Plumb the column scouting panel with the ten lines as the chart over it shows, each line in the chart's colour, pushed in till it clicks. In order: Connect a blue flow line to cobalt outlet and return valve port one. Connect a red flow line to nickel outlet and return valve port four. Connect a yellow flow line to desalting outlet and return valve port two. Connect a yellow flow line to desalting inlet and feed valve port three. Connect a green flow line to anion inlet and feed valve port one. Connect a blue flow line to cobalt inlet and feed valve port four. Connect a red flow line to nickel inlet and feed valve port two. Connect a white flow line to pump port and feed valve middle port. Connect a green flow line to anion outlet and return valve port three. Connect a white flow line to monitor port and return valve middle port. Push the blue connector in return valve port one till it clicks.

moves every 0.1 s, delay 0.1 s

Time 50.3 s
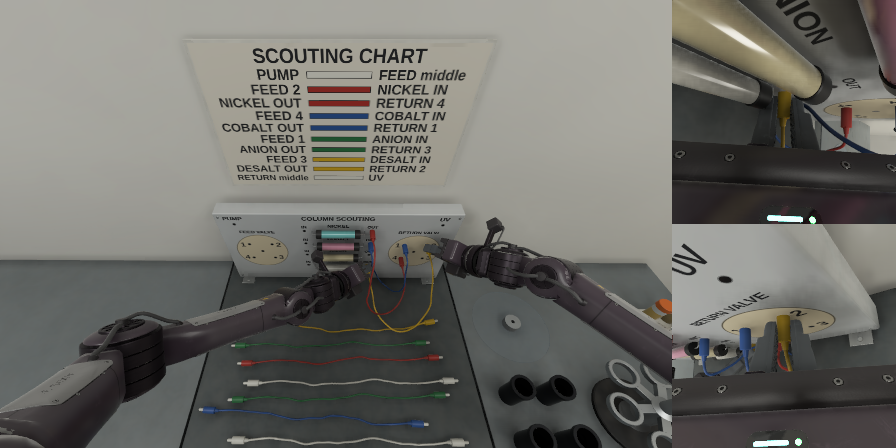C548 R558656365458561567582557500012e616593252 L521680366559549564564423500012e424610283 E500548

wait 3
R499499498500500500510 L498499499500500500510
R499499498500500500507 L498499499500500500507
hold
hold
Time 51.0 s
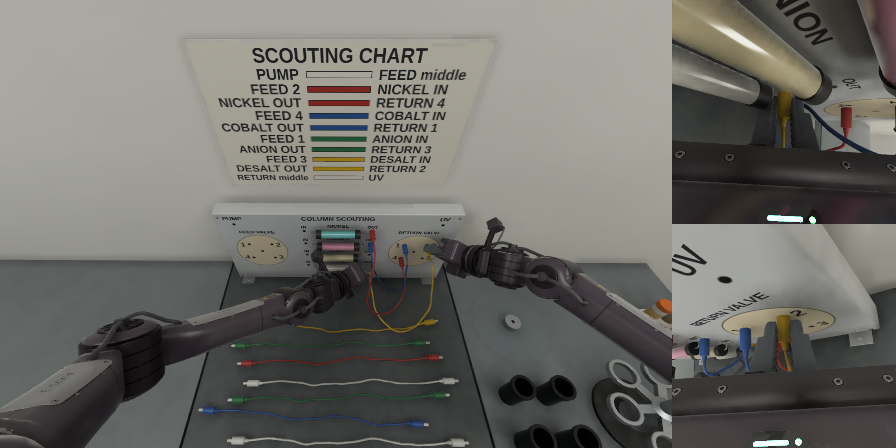C548 R558656365458562567582557500022e616592251 L521679366560549563564423499018e424610282 E500548

L497501499
R500496496 L495499495
R502493491501501499500 L492496489
R506490482501502499500 L487491480500498501500
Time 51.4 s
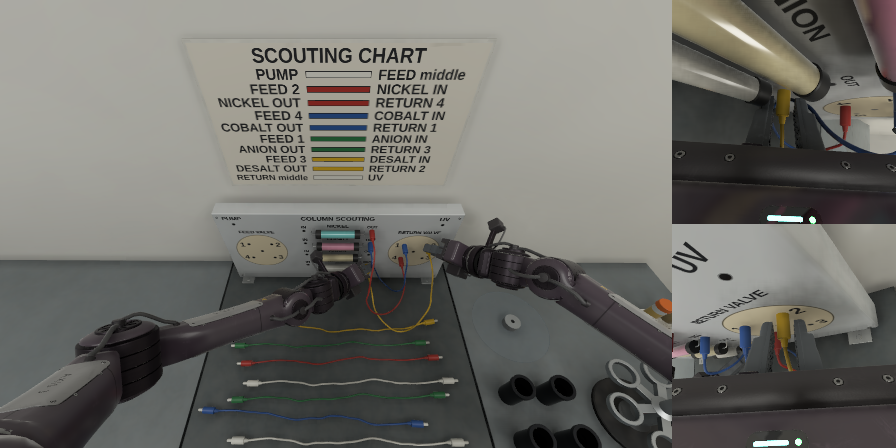C548 R558655363458561567583556499019e617591249 L519679364559550563564423500019e421610281 E500548

R509487473500503499500 L483487470499497502500
R509490466498506497500 L480485460497493504500e471498485
R508496463497509495500 L477485456496489506500e473498484
R508504463496514494500 L473488459494485508500e479499484
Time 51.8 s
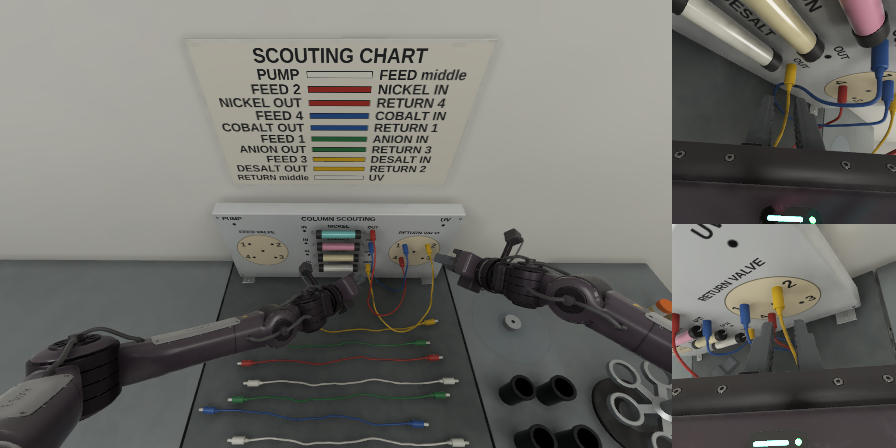C548 R563652350467565569585553491019e624580242 L511673349549555567568428510019e408609275 E500548

R507510463494519492500 L468490465492481510500e486500487
R506512462493521491500 L464491473491480511500
R507511460493523490500 L460493480491480512500
R507512458493524489500 L458494486491479512500
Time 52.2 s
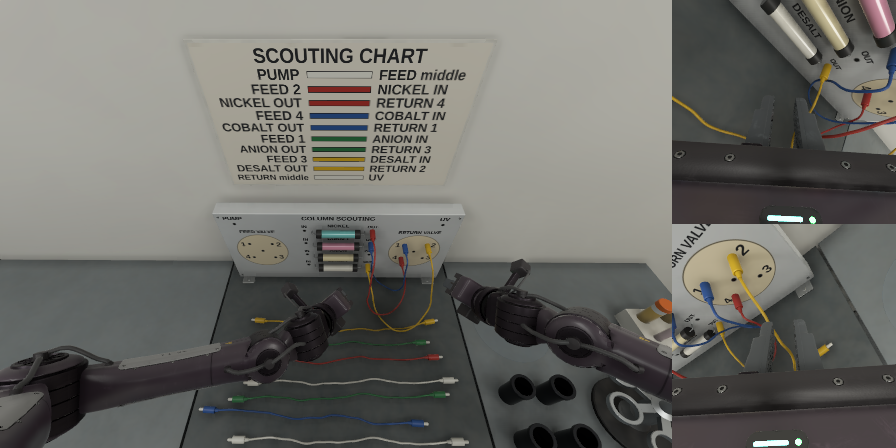C548 R566656333498574567583539459019e625578238 L495669337519570569572442538019e402609270 E500548

R507513459493524489500 L457495487491479512500
R508518464493523489500 L455498491491478512500
R507524470493523490500 L454503495491478512500
R507532477493523490500 L452510501491478512500
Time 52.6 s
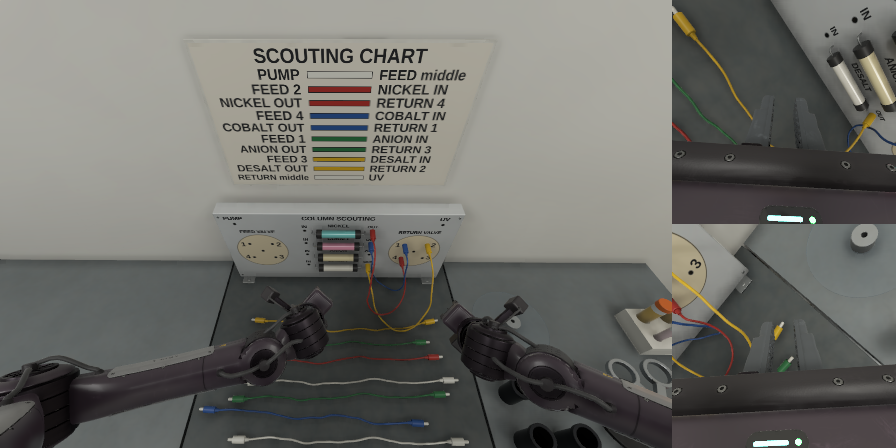C548 R570665318532578554567521429019e621588240 L476668333485579559563462567019e402611267 E500548

R507538485493522490500 L451515505490477513500
R506539492494521490500 L453518507491477512500
R504538496494520491500 L456518506491478512500
R502530506495519493500 L463518502492480511500
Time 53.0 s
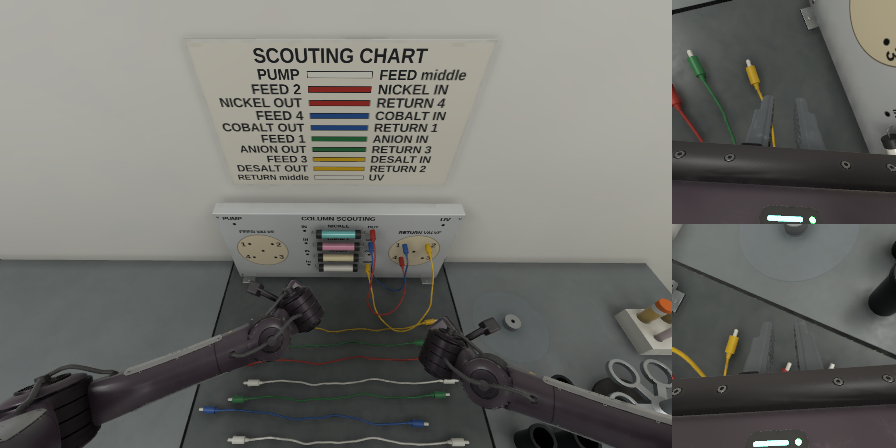C548 R573681314557576532543505410019e609603250 L455676336453580537541483590019e408615266 E500548

R499523517496517496500 L472518499493483510500
R493514526498513498500 L481517497494486508500
R486507532500510499500 L489515496495488506500
R480504531500507500500 L494511497497492504500
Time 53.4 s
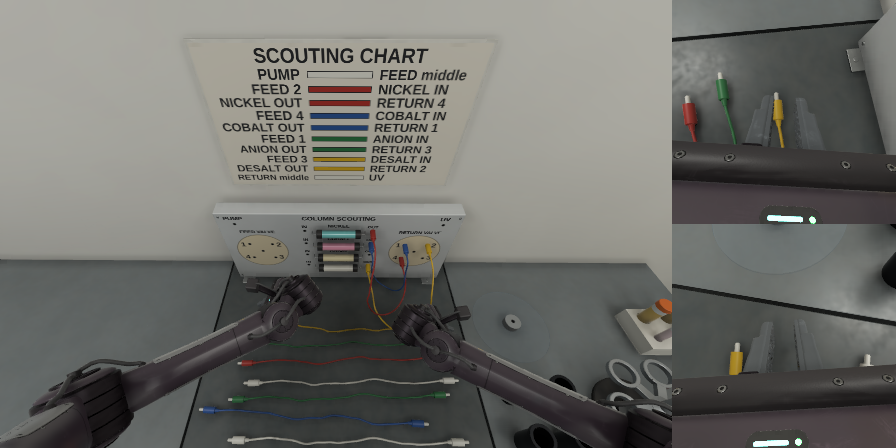C548 R570689325566574515522500403019e593615257 L446684335437576516521497598019e417617268 E500548

R477502524500504500500 L496508497498495503500
R480501516501503500500 L498505497499497502500
R485500510 L499502498499498501500
R492499505 L499501499
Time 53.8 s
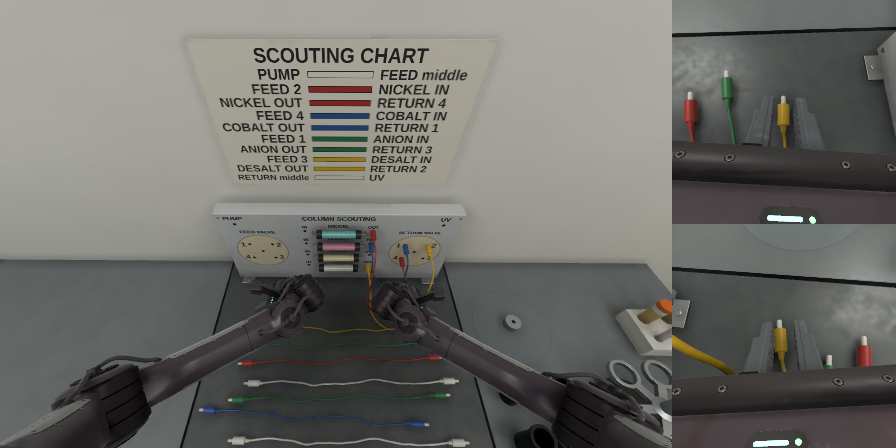C548 R562690333566574512517500401019e583618264 L446686334434574510515500599019e420618269 E500548

L500500499
hold
hold
hold
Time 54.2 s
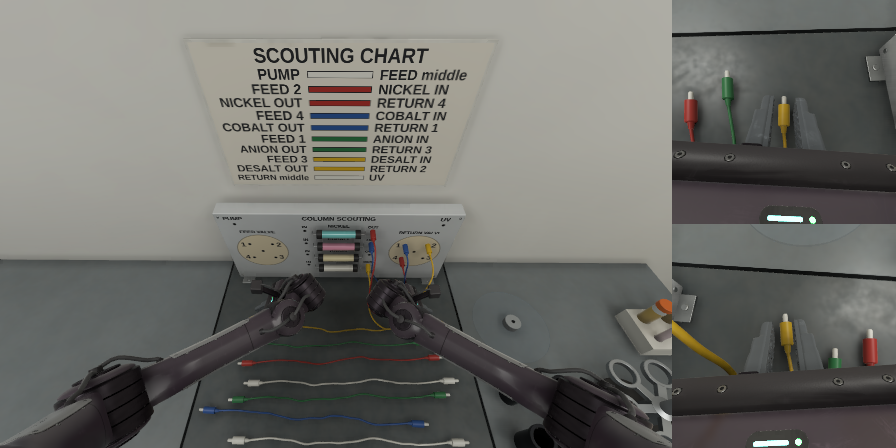C548 R561690334566574512517501402019e582618264 L445687334434574510515500599019e420618269 E500548

hold
R500500499
R501500499
hold
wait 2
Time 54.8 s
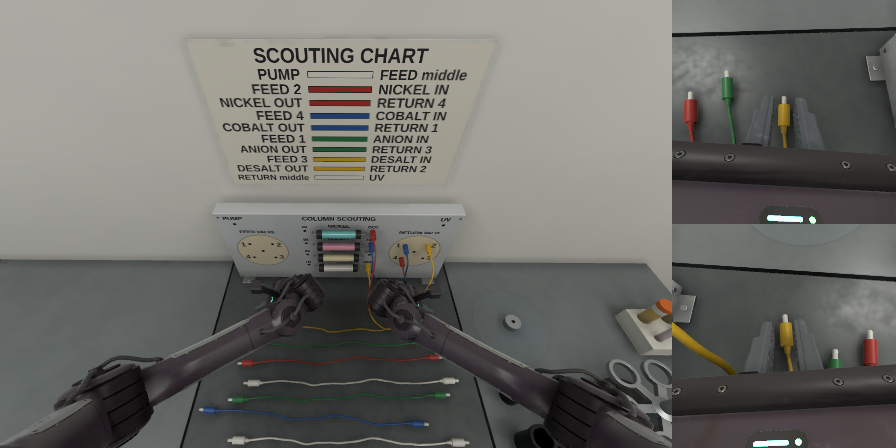C548 R562690333566574512517501402019e582618264 L445687334434574510515500599019e420618269 E500548

R500500499 L500502499500499500500
R500501499500500501500 L501506499500498500500
R499503499499500501500 L502510500501497500500
R499505499 L503513500501496500500
R500508498 L502513500500497500500
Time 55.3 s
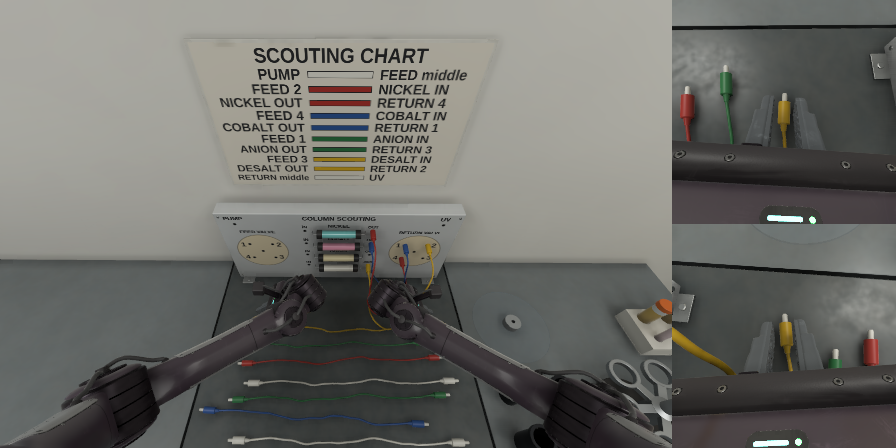C548 R562691334566575511517500402019e581618264 L446690334433574508512499599019e424619270 E500548

R500509498 L500511499
R499508499 L500508499
R500505499 L500505499
R500502499 L500502500
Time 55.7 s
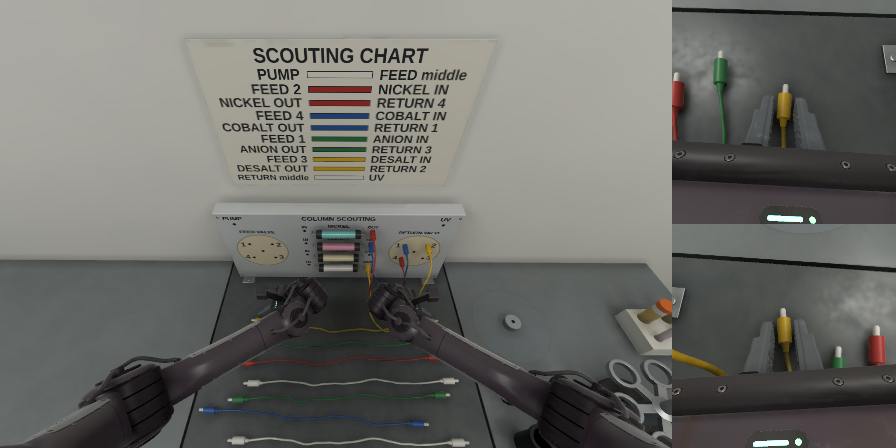C548 R562695333566575511517500402019e580619264 L446695334433574507510500600019e427620270 E500548

hold
hold
R499499499500500500481 L500499499500499500481
hold
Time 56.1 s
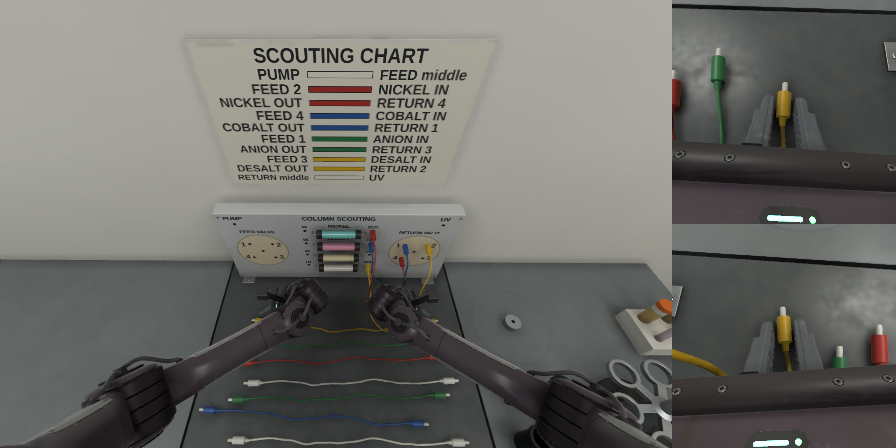C548 R562696333566575511517500402019e580619264 L447695335433574506509500600019e428620270 E500548

R500499499
hold
hold
hold
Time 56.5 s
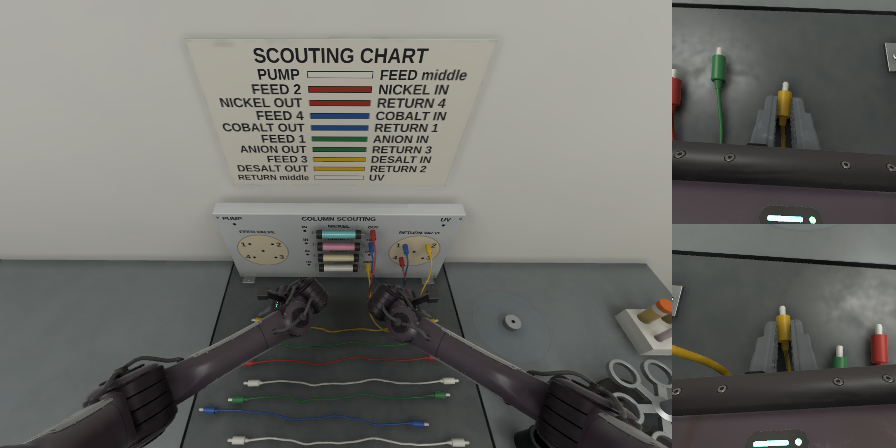C548 R562696333566575511517500402012e580619264 L447695335433574506509500600012e428620270 E500548

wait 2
R500495497500499500500 L499496497501501500500
R500491493501497501500 L499491493501503499500
R499486486501495501500 L500486486501505498500
R498481478501493501500 L501481478502508497500
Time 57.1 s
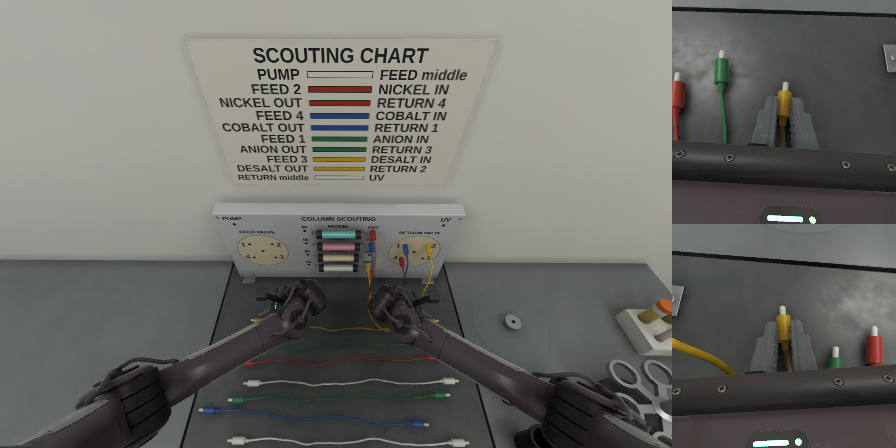C548 R562693331564575514520501402012e585618261 L446693333434575509512499599012e422619267 E500548

R497478471502489502500 L501479470504512496500
R494477466503486503500 L501478466505514496500
R485477471503484503500 L502477471506517495500e457481488
R476477480502483503500 L503475482507519493500
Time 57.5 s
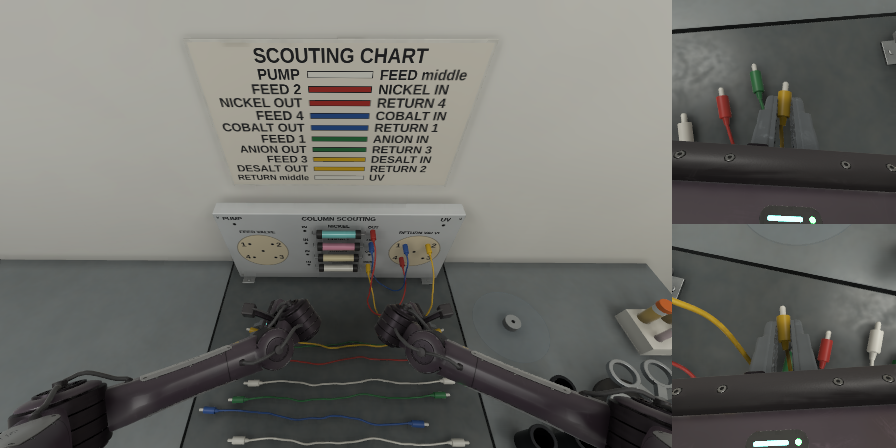C548 R559684319558577528538505408012e600610257 L447684320442577526531491595012e403613263 E500548

R465476495502482503500 L502474496507521492500
R456475506502481503500 L502472507508523491500
R451474511502480504500 L503471512508524491500
R449474512502479504500 L503471514509523491500
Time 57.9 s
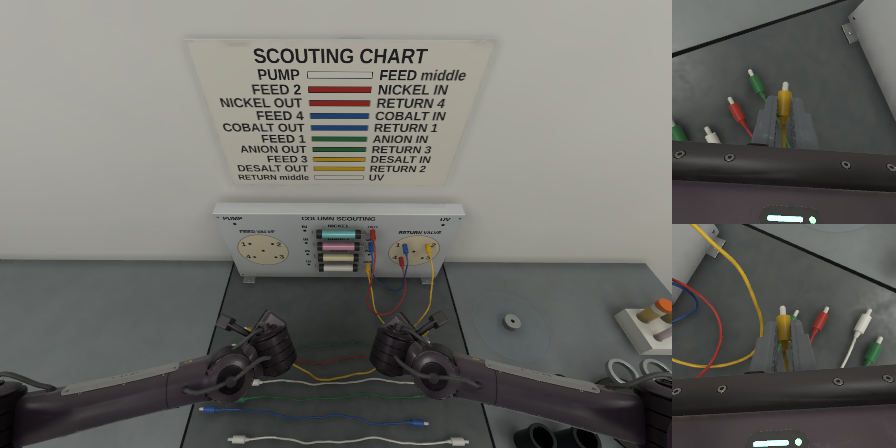C548 R543673318543578545562510422012e600606264 L449672320465579551558475578012e386599260 E500548

R449478514503479504500 L504473514509523491500
R448483517503479504500 L504477516508523492500
R447492520503479505500 L504487519507522493500
R447501524504480506500 L504496521506521493500
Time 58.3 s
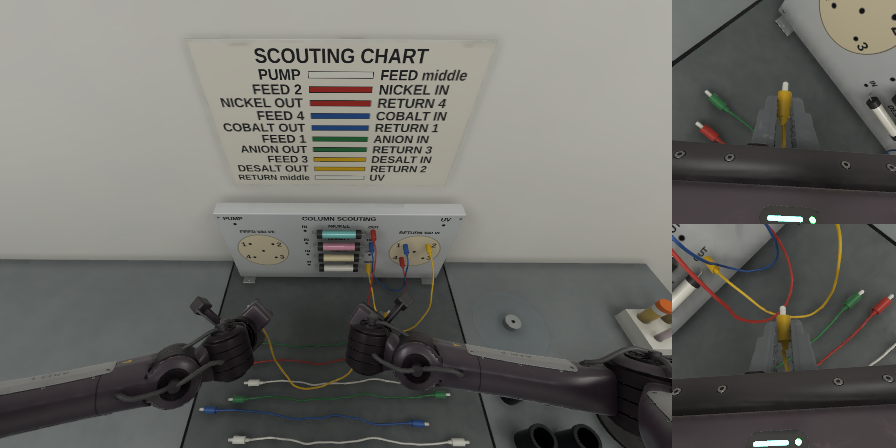C548 R520665325522578559583517446012e593607272 L450661327496574567576459550012e376585255 E500548

R446509527504479506500 L503502523506521494500
R445513528504479506500e475499520 L502506525505520495500
R447515528504480506500e474497521 L503508526505519496500
R452516529504482506500e474498518 L505509526505517496500
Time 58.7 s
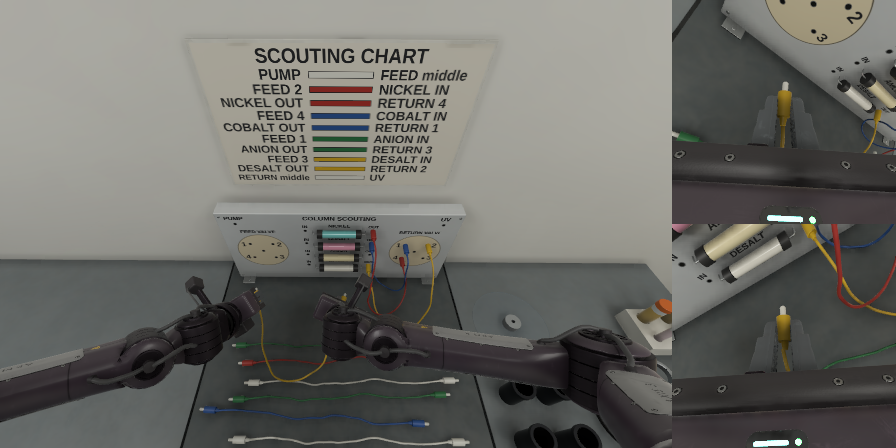C548 R496669337496575566593527475012e582607281 L451663338523567570584449521012e374582254 E500548

R462518529503485505500e475500514 L507512527504514497500
R472518529503488504500e477500510 L509512528503511497500
R483516526502492503500e480500507 L510511525502507498500
R493513522501496502500e485500505 L508509521501504499500
